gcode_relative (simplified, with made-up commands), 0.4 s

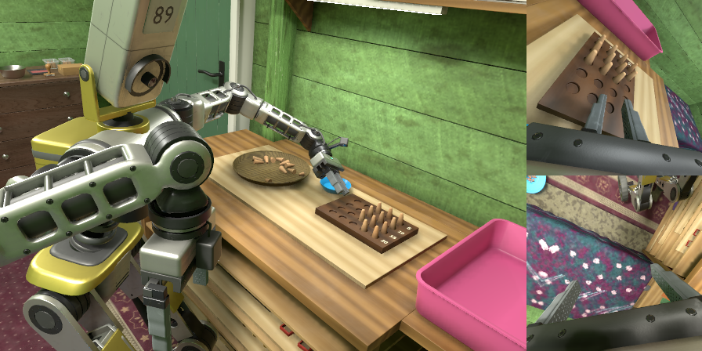R 318 -347 254, 0 0 -100, 0 100 0, 110. L 498 407 77, 58 -67 -46, -50 -74 45, 25. Base. Camera 487 -716 636, -18 88 -43, 97 23 6

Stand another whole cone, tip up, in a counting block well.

T2 G91 G1 X-33.7 Y36.4 Z2.6 A-7.2 B23.4 C13.6 S25.3
